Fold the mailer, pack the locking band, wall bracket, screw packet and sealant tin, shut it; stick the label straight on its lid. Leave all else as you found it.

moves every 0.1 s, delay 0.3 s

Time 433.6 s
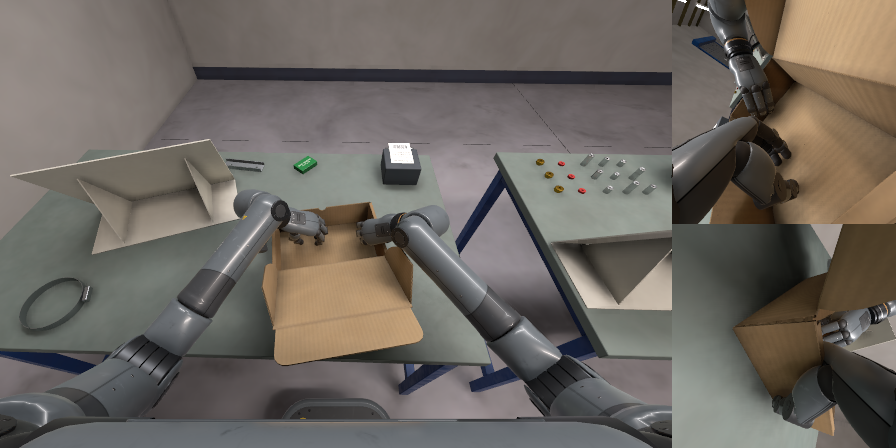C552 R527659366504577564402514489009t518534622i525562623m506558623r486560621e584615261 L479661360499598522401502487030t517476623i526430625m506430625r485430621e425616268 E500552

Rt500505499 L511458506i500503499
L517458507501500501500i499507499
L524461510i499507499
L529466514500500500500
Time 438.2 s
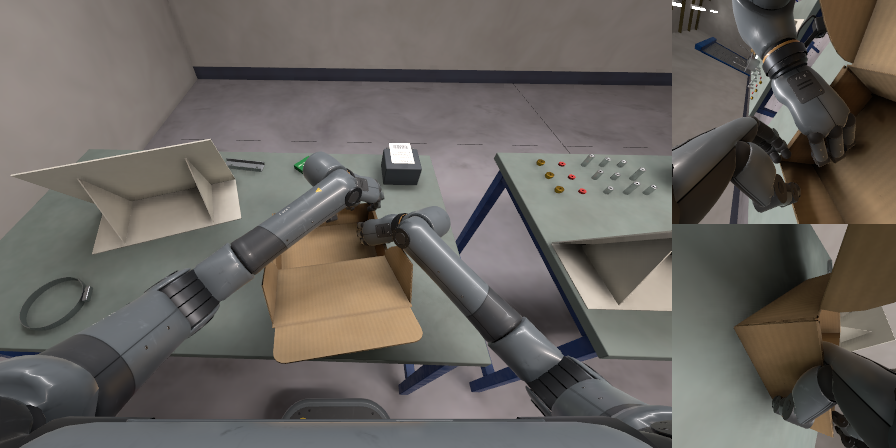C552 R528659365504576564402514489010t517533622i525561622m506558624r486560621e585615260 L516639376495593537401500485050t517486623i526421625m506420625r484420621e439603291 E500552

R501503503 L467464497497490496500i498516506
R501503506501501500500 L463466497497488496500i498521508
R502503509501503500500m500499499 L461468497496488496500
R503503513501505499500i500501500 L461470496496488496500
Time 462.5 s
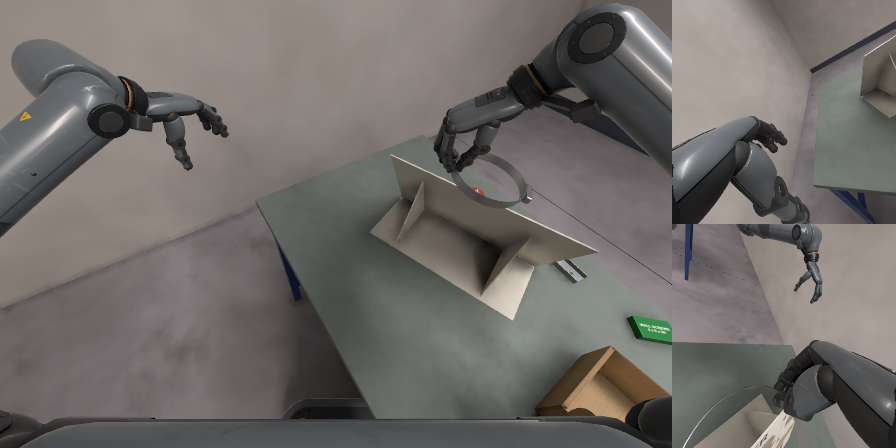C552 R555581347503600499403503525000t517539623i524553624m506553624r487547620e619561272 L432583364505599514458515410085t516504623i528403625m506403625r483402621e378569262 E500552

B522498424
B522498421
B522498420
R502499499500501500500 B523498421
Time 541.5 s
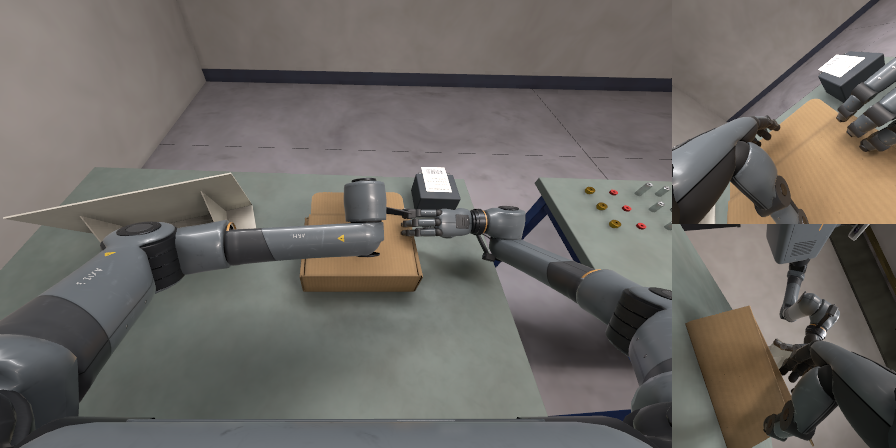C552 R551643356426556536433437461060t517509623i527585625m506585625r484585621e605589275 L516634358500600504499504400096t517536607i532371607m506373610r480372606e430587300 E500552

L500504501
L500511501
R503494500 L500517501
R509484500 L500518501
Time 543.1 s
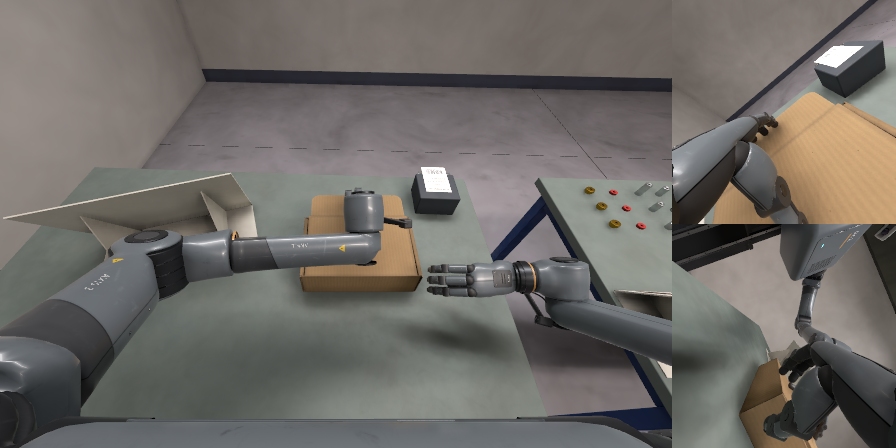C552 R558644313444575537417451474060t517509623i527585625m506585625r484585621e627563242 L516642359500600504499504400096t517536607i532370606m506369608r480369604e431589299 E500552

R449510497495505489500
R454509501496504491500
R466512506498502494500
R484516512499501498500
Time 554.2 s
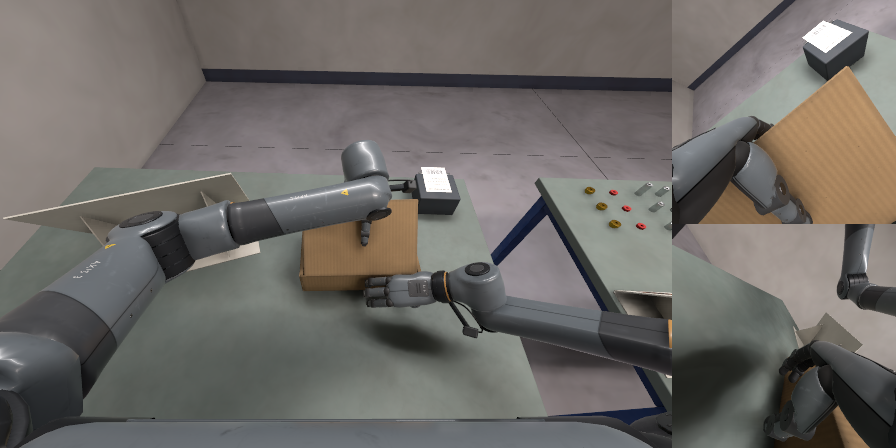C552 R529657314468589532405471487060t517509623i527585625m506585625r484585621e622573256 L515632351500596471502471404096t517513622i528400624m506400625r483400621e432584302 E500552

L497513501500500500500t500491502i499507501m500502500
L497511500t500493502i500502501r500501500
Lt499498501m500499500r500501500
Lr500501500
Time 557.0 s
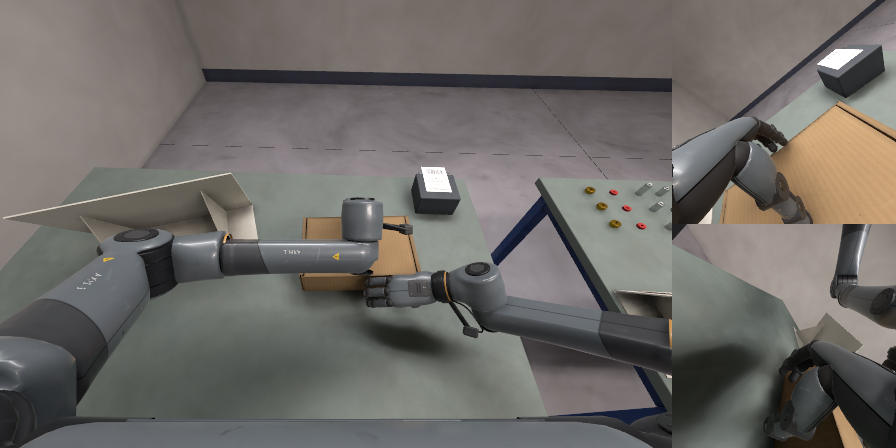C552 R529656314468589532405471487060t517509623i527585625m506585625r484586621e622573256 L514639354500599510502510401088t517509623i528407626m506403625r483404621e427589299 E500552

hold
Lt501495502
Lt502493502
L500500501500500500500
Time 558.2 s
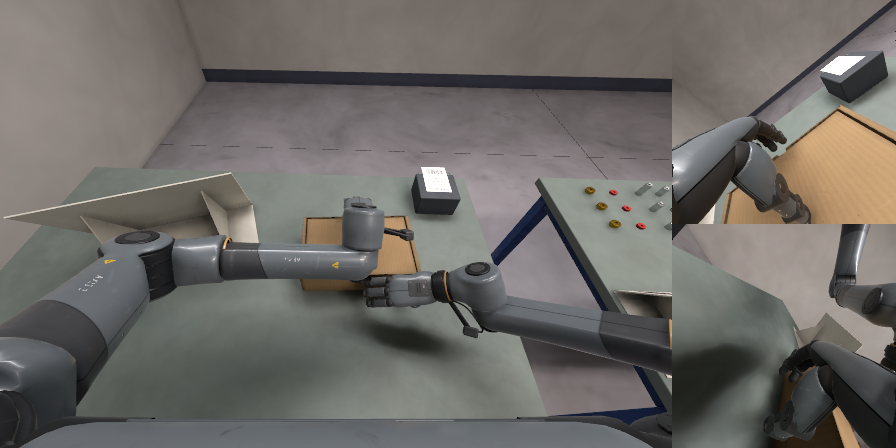C552 R529656314468589532405471487060t517509623i527585625m506585625r484585621e622573256 L515638355500599515501515401089t517505624i528400625m506400625r483400621e427589298 E500552

L497512499t499500500
hold
L498512500502500501500
R500498498t500504500i500498500m500496500r500496500 L498510499
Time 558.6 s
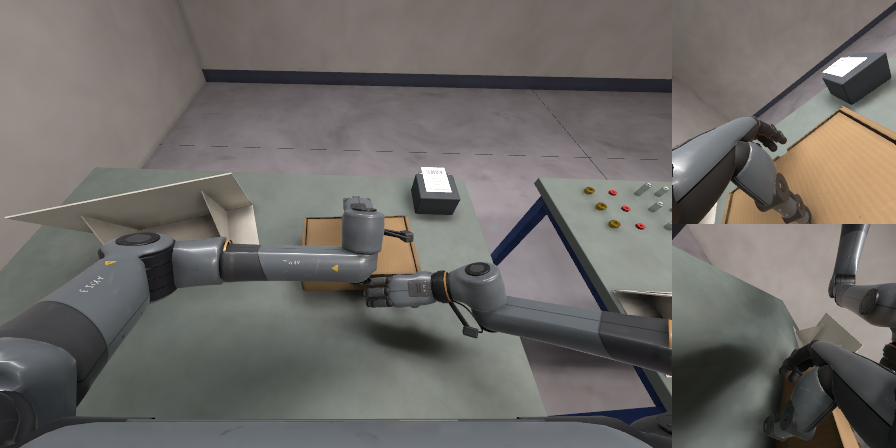C552 R529656314468589532405471487060t517509623i527585625m506585625r484585621e622573256 L514638355500599517502517401089t518506624i528400625m506400625r483400621e427590298 E500552

R502491490t500510500i499493500m500490500r501491500 L497503498t499500500
R505482485t500512500i499490500m500488500r501488500 L497493499
R511470486t500511500i499489499m500489499r501489500 L495476501t498502499e494490504
R514462491498500500500t500503500i499494500m500494500r500495500 L492462503502502500500e488484506
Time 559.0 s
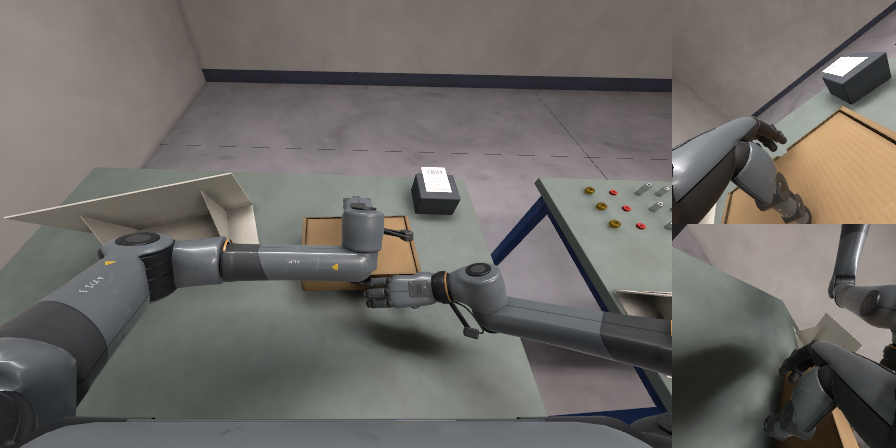C552 R529655312468589532405471487053t517513624i527583625m506581625r484581621e623571254 L514638354500599516502516401089t518505624i528400625m506400625r483400621e427590298 E500552

R515458498493500501500t500502500i499495500r500497500 L483461503502505500500e477482502
R516459504489500503500t500499500i500499500 L475465504503508500500e467482497
R516459508485501503500t501508499i500495499m500497499 L469466506503510499500e460480492
R515460509484501503500t500502500i500499500m500500499 L467468505502511499500t501499500e458478488
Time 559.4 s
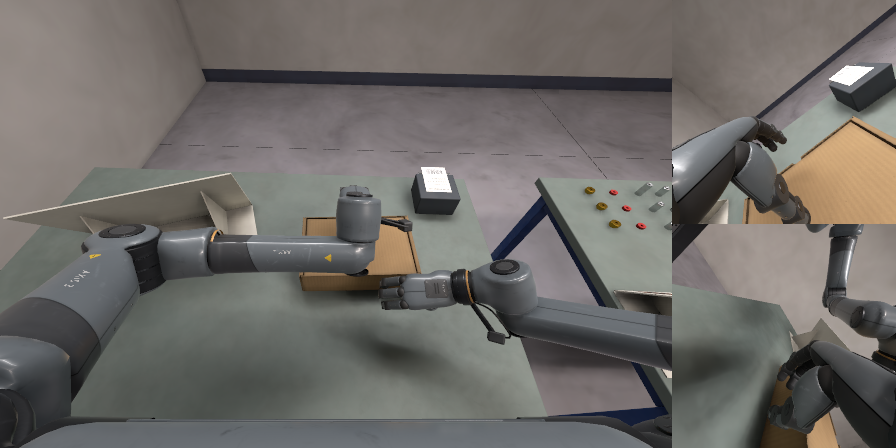C552 R535639308468591528405470489034t517521624i526572625m506570625r485572621e626556250 L510625355500598519499519402091t516507623i528400625m506400625r483400621e421584299 E500552

R516460510483501504500t500506499i500495499m500498499 L466467505503512500500e458475484
R514465508485501503500t499498500i500501500m500501500 L467468504503512500500e461474481
R509480505492500502500i500501500 L467468505503511499500e463473478
L471472504502510499500
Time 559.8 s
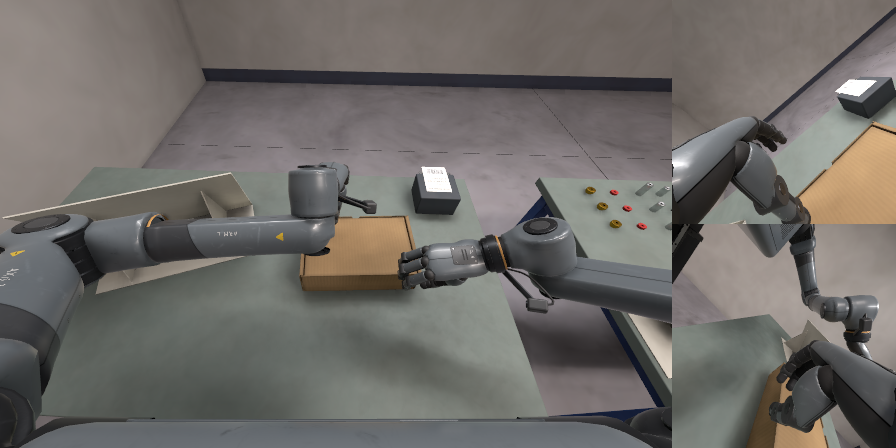C552 R542621310464593507407464498028t517525623i526569625m506569624r485571621e627543249 L496610357504597523482523404090t517506623i528400625m506400625r483400621e403574294 E500552

R500501500499500500500 L483484502501506500500
hold
hold
hold
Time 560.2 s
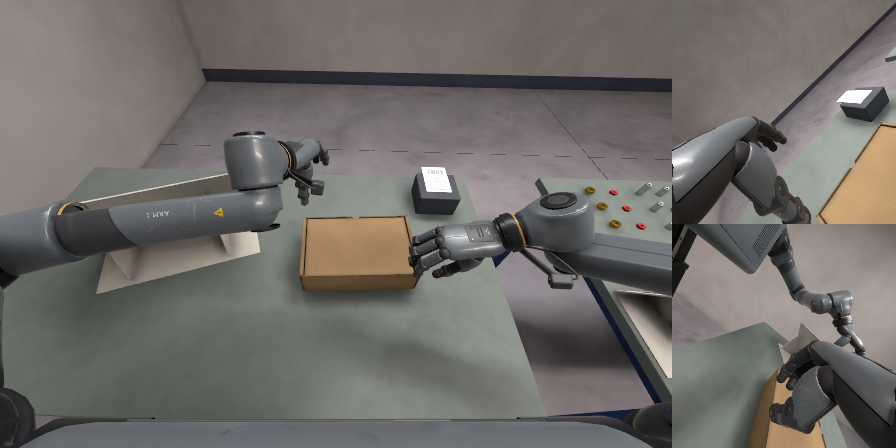C552 R544616311462593500407462501030t516524623i526570625m506569624r485571621e627542249 L485599359508596525469527409090t517506623i528400625m506400625r483400621e391565286 E500552

hold
L499500500
hold
hold
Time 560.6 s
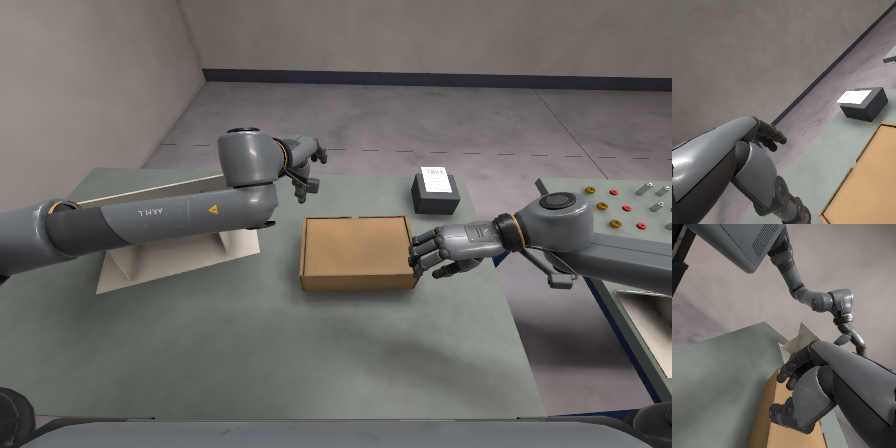C552 R544616311463593500407463501030t516524623i526570625m506569624r485571621e626542249 L485599359508596525469527409090t517506623i528400625m506400625r483400621e390565286 E500552

hold
B500500499
L499500500 B501500493
B503500482
B506500469
R502500501 L503500501 B508500458
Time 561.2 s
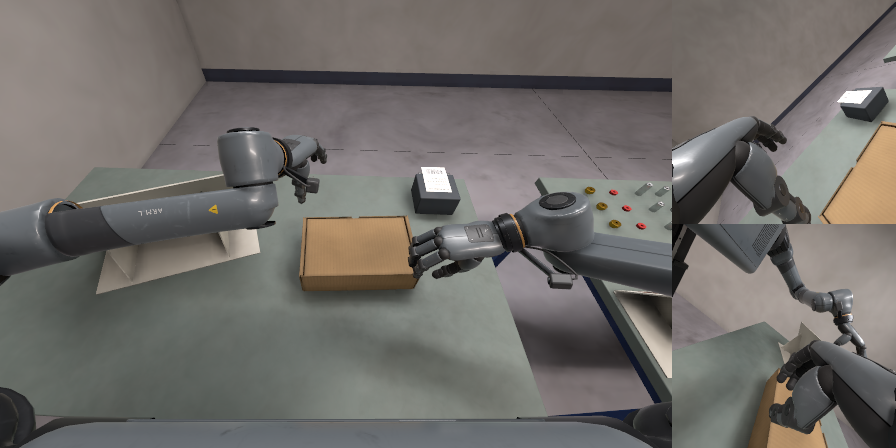C552 R544616311463593500407463501030t516524623i526570625m506569624r485571621e626542249 L485599359508596525469527409090t517506623i528400625m506400625r483400621e391565286 E500552

B509500450
R502500500 B510499442
B512499435
L500500499 B513499429
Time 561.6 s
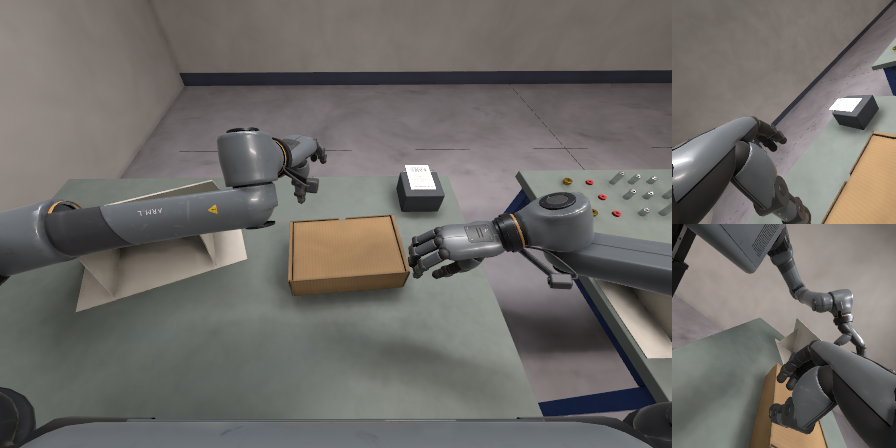C552 R544616311463593500407463501030t516524623i526570625m506569624r485571621e627542247 L485599359508596525469527409090t517506623i528400625m506400625r483400621e392565289 E500552

B514499425
B514499422
L501500500 B514499422
B514499423
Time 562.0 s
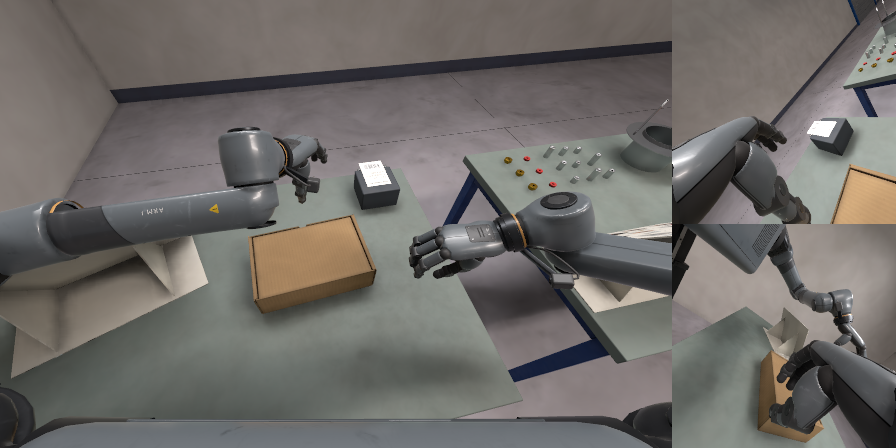C552 R545616311463593500407463501030t516524623i526570625m506569624r485571621e627541246 L485599359508596525469527409090t517506623i528400625m506400625r483400621e393565290 E500552

B514499425
B513499430
B512499436
B510499443
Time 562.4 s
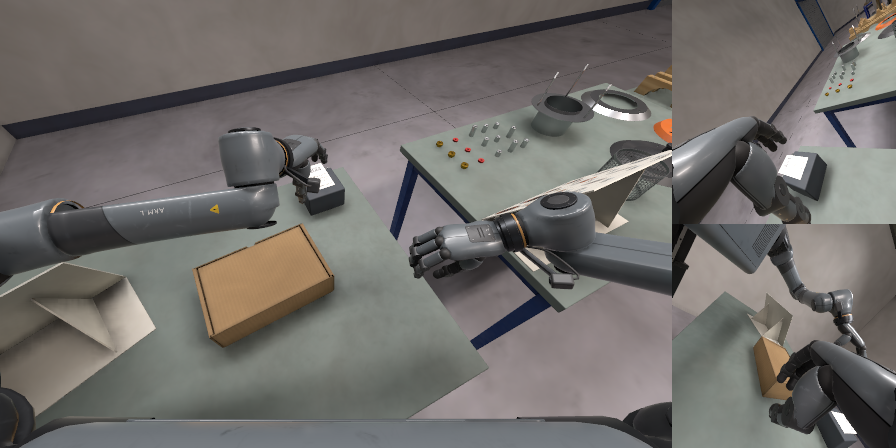C552 R545616311463593500407463501030t516524623i526570625m506569624r485571621e627541246 L485599359508596525469527409090t517506623i528400625m506400625r483400621e393565290 E500552

B509499451
B507499461
B505499472
R498500500 L498500499 B503500483
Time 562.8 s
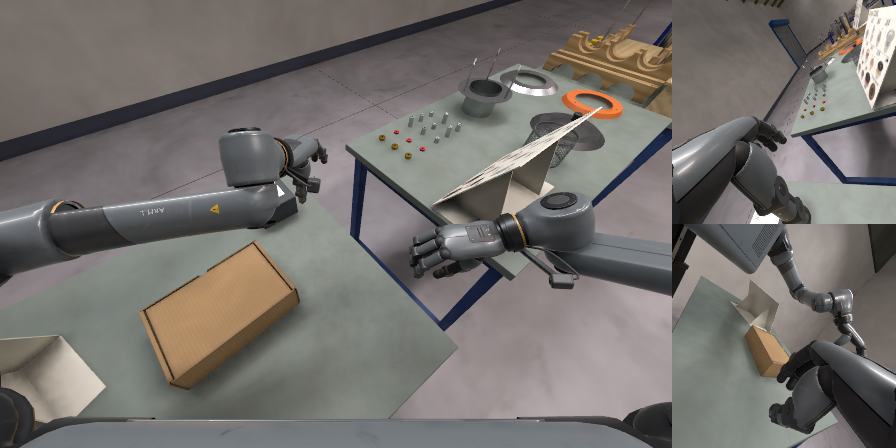C552 R544616311462593500407462501030t516524623i526570625m506569624r485571621e627541247 L485599359508596525469526409090t517506623i528400625m506400625r483400621e392565288 E500552

L497500499 B502500494
hold
hold
hold
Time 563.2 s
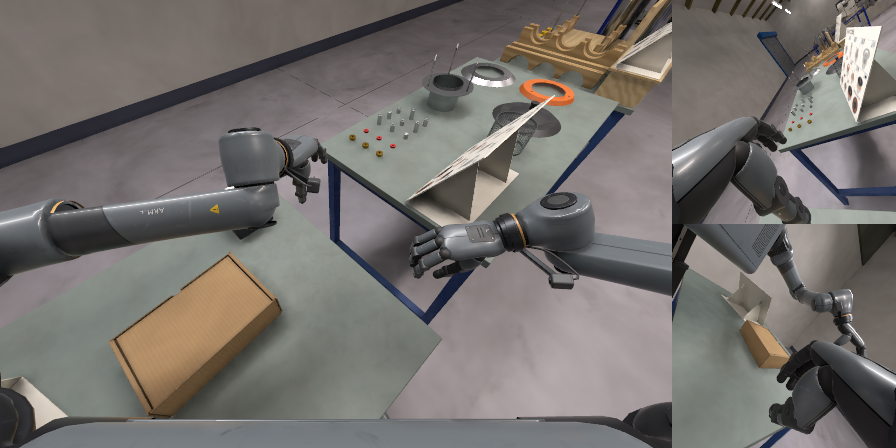C552 R544616311462593500407462501030t516524623i526570625m506569624r485571621e626542249 L485599359508596525469526409090t517506623i528400625m506400625r483400621e390565286 E500552

hold
E502500
E519499
E548497
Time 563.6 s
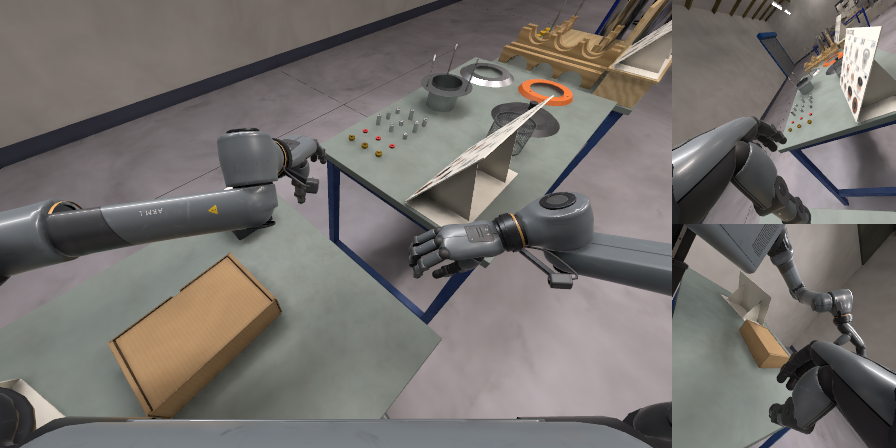C552 R544616311463593500407463501030t516524623i526570625m506569624r485571621e626542249 L484599359508596525469527409090t517506623i528400625m506400625r483400621e391565286 E500552

E581495
E603494
E609494
E594495
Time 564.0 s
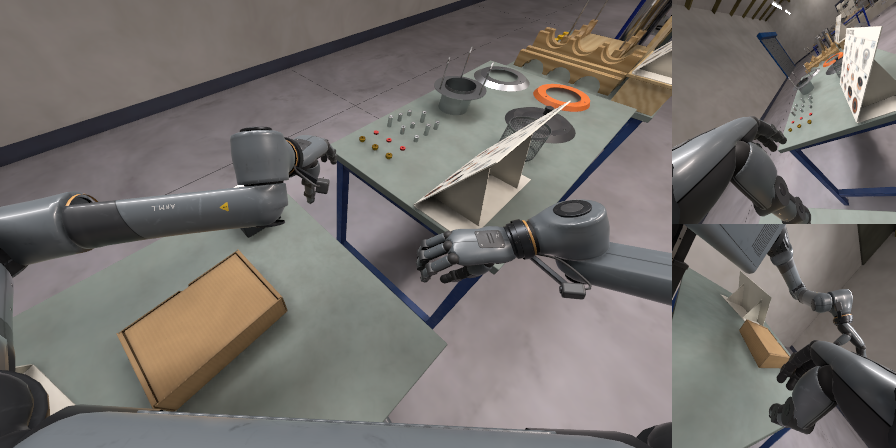C552 R553616305463593505408463512030t516524623i526570625m506569624r485571621e628542234 L500599360511596524459527413090t517506623i528400625m506400625r483400621e398565298 E507552

E563497
hold
hold
hold
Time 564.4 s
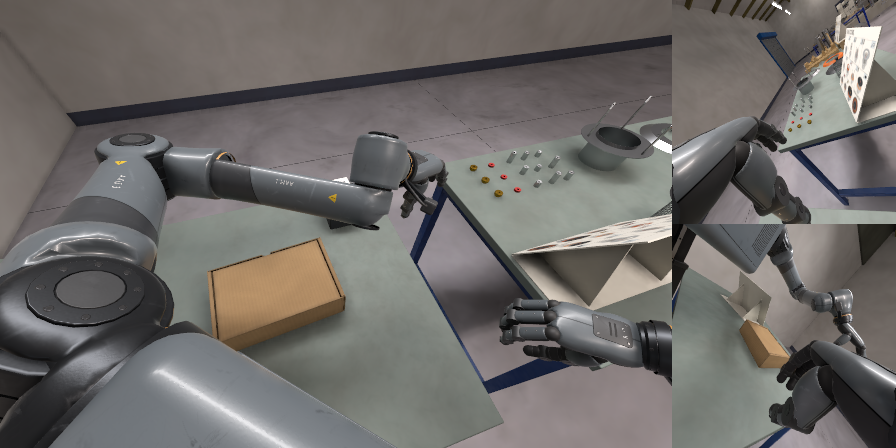C550 R580617275468593520422463550030t516524623i526570625m506569624r485571621e617542179 L555600347520596517426527439090t517506623i528400625m506400625r483400621e436565335 E532550

hold
hold
hold
hold
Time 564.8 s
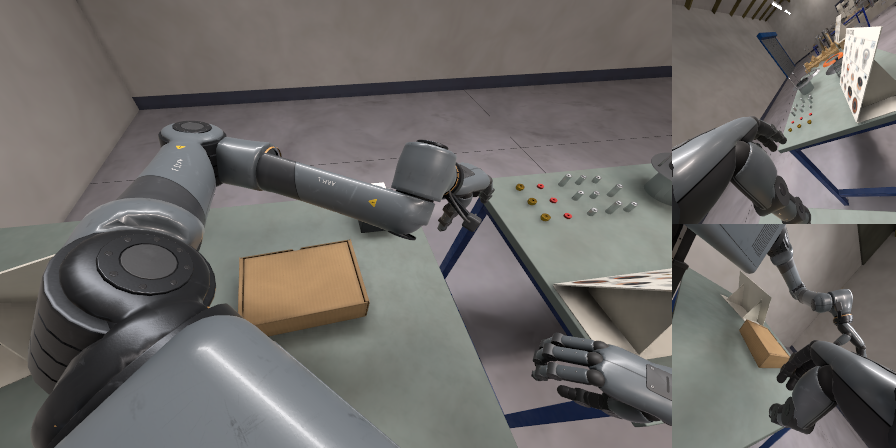C550 R583617269470593522426463555030t516524623i526570625m506569624r485571621e613542171 L563600343521596516421527444090t517506623i528400625m506400625r483400621e444566339 E536550

Lt500501500
Lt500503500i500498500m500498500r501514500
Lt500505499i500495499m500496500r503539490
Lt500505499i501495499m500494500r504556462
Lt500504499m500495500r503542452
Lr501519459
hold
Lm500499500r500500493
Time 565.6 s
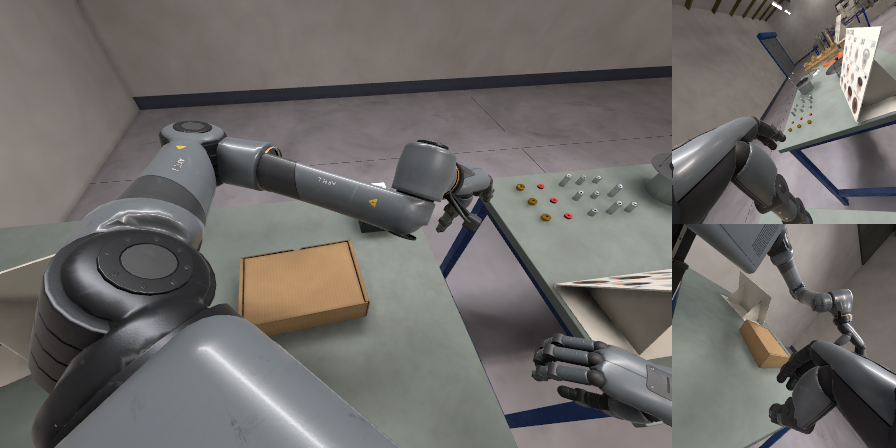C550 R583617269470593522426463555030t516524623i526570625m506569624r485571621e613542171 L563600343521596516421527444096t517512622i529394624m506395625r487457587e444566339 E536550

hold
L500501501r500500499
L501504502499501500500
L501508505498503500500
L502512508498504499500e496499499
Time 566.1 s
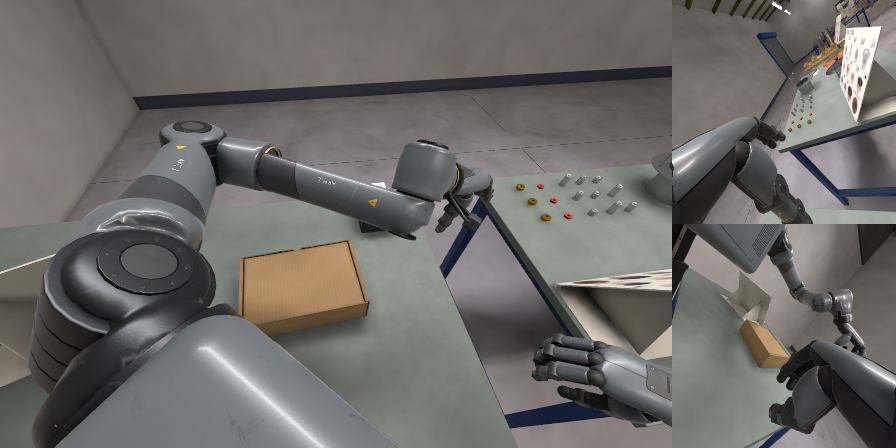C550 R583617269470593522426463555030t516524623i526570625m506569624r485571621e613542171 L563600343522596516421527444096t517513622i529394624m506393625r487460567e444566339 E536550

L501517512497505499500e494498499
L500521515496506498500e494497499
L499523519495507497500
L497523522495508496500
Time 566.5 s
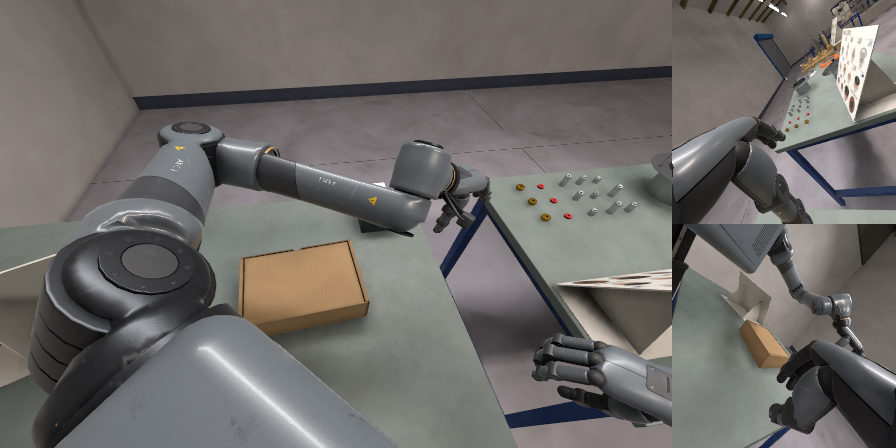C550 R583617269470593522426463555030t516524623i526570625m506569624r485571621e613542171 L564604346523597512419526447096t517513622i529394624m506393625r487460567e443566339 E536550

L493525526495508494500e489498497
L489524530496507492500e489497497
L485522533497506490500e487498496
L479519536498505489500e488499496
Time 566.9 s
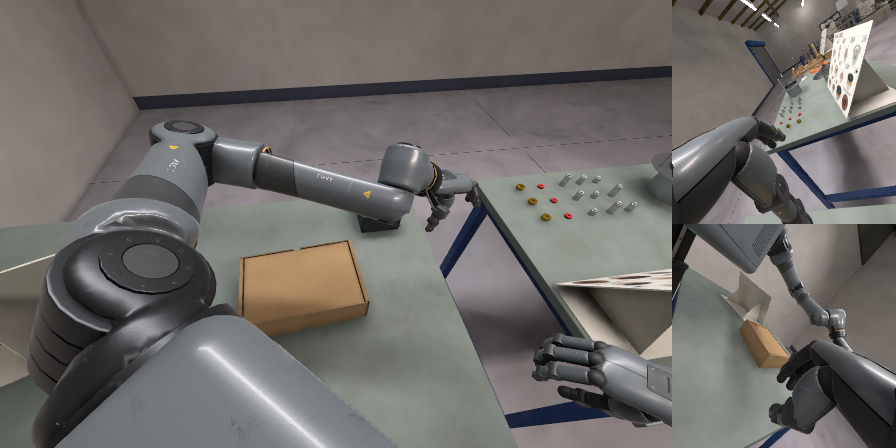C550 R583617269470593522426463555030t516524623i526570625m506569624r485571621e613542171 L563616355529596501414526456096t517513622i529394624m506393625r487460567e439565338 E536550

L474516539500504488500
L469511541502504487500
L465506540503503486500
L460501540505501485500e488498495
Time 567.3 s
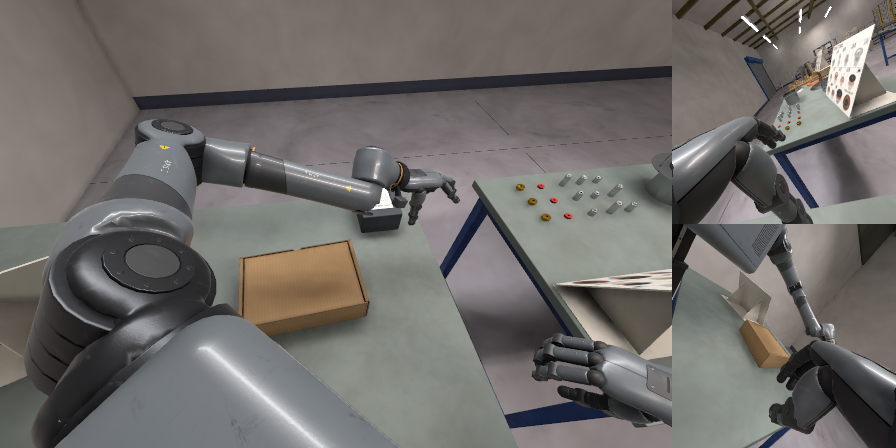C550 R583617269470593522426463555030t516524623i526570625m506569624r485571621e613542171 L556623369542591496415537462096t517513622i529394624m506393625r487460567e433564336 E536550

L457498537507501486500e489497495
L455493536509500486500e490497496
L455491532509500487500e491498496
L457489528510499488500e493497497
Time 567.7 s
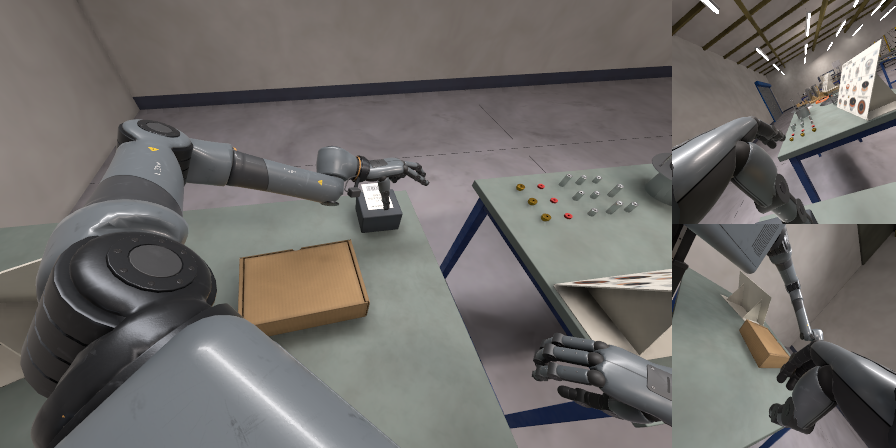C550 R583617269470593522426463555030t516524623i526570625m506569624r485571621e613542171 L540625387560580500424556468096t517513622i529394624m506393625r487460567e428562334 E536550

L460488523510499490500e494496497
L464488518509499492500e494498497
L469489514507499493500e495498497
L476491510506499495500
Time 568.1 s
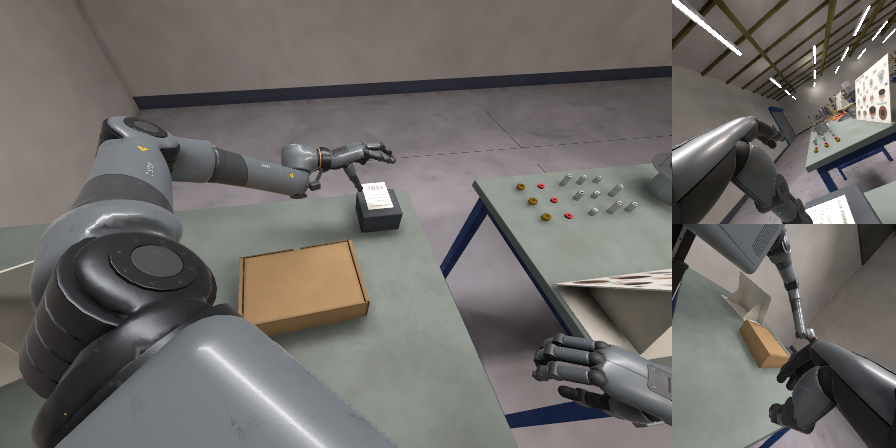C550 R583617269470593522426463555030t516524623i526570625m506569624r485571621e613542170 L521620400573567511436574478096t517513622i529394624m506393625r487460567e425561332 E536550

L485493506504500497500
L492497503502500498500
L498499501501500499500
hold
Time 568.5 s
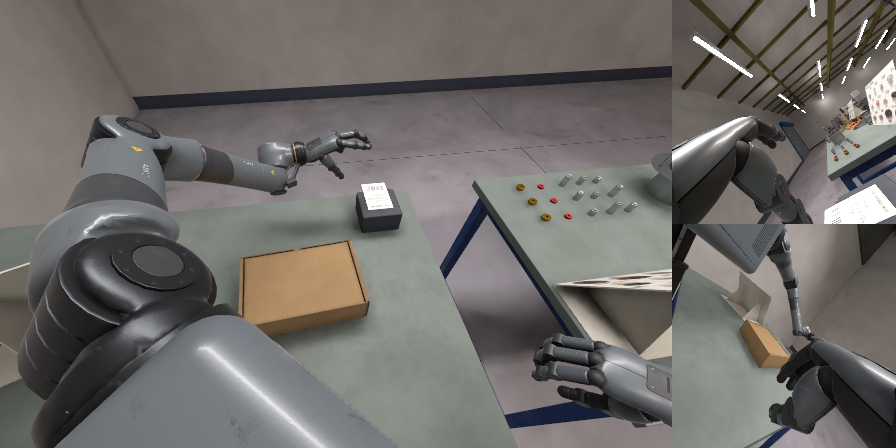C550 R583617269470593522426463555030t516524623i526570625m506569624r485571621e613542171 L509615406579559519443581485096t517513622i529394624m506393625r487460567e423560331 E536550

hold
hold
hold
hold
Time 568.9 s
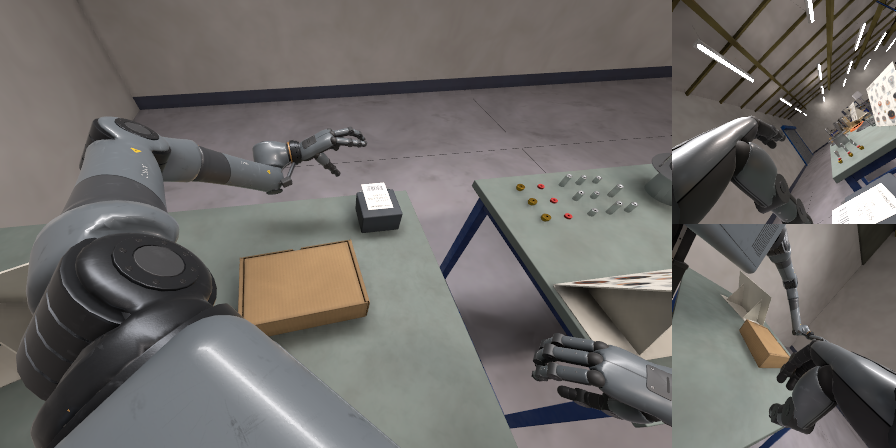C550 R583617269470593522426463555030t516524623i526570625m506569624r485571621e613542171 L508615407580557519444582487096t517513622i529394624m506393625r487460567e423561331 E536550

hold
L500499499
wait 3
R500503500e500503500 L500504500e501503500
R500511500e500511500 L500511500e501510501
R500518500e500518500 L500518500e500518500
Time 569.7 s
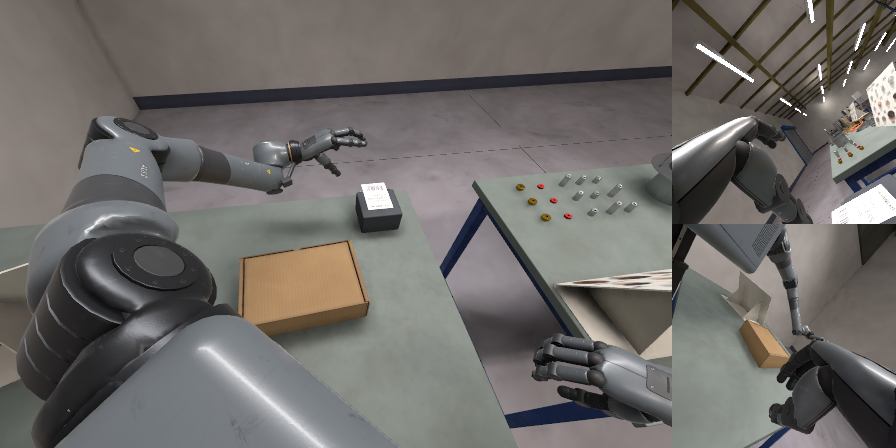C550 R583617269470593522426463555030t516524623i526570625m506569624r485571621e613542171 L508615406580557519444582486096t517513622i529394624m506393625r487460567e423560331 E536550

R500521500e500521500 L501521501e500521500
R500520500e500520500 L500520500e500520500
R500515500e500516500 L500514500e499515500
L500506500e499507499
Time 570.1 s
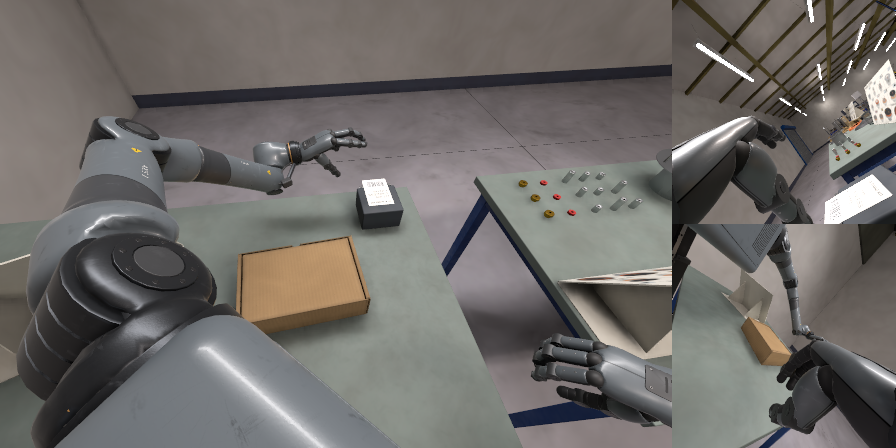C550 R583618269470593522426463555030t516524623i526570625m506569624r485571621e613541171 L508615406580557519444582486096t517513622i529394624m506393625r487460567e423559331 E536550

hold
hold
hold
L500500500
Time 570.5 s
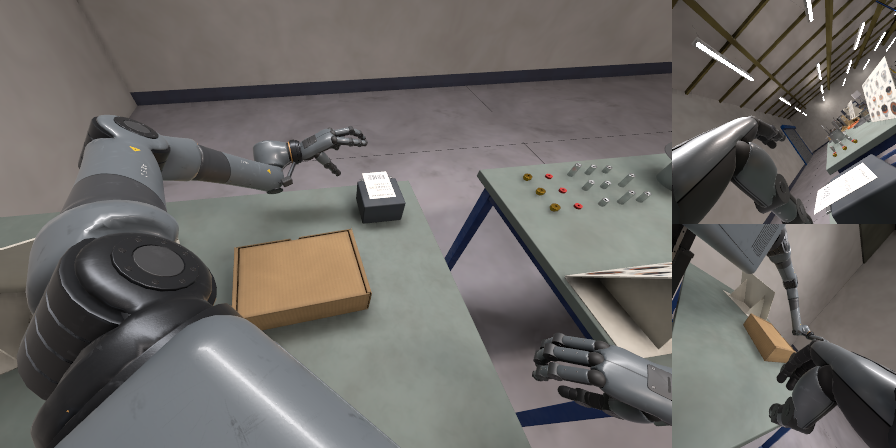C550 R583617269470593522426463555030t516524623i526570625m506569624r485571621e613542171 L508614407580557519444582486096t517513622i529394624m506393625r487460567e423560331 E536550

R499500503500499500500 L500501500t500497501i500502501m500503500
R492495520499495497500 L501505500t500492502i499508501m500508500
R484490537499491494500 L503511501t500488502i499511501m500512500
R474490541498489493500 L503514503t500490501i499512500m500512500
R464491537498489493500 L503514503500501500500t500488500i499511500m500512500
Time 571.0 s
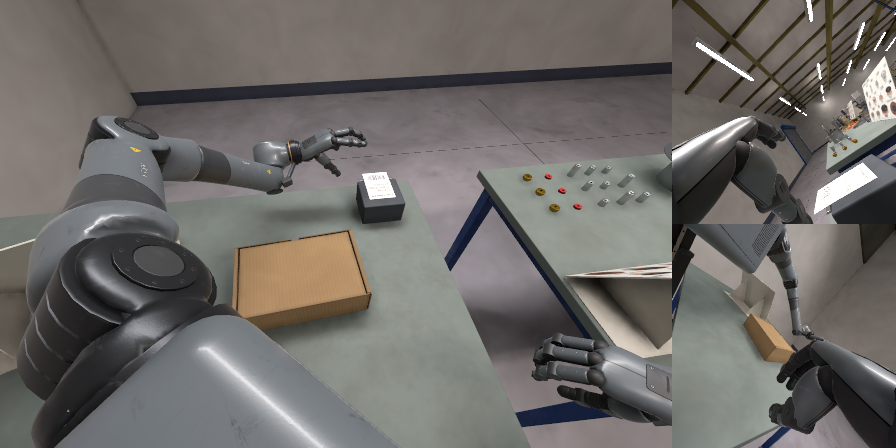C550 R583617270470593521425463554030t516524623i526570625m506569624r485571621e615545174 L508615407580557519444582487096t517512622i529395624m506395625r487460567e423561332 E536550

R456492530499489492500 L503514502t500490500i499512500m500512500
R453494524499489493500 L502512501t500490500i499512500m500512500
R451495519499489493500 L502511500t500489500i499511500m500512500
R449497517499489493500 L503511500t500490500i499512500m500512500
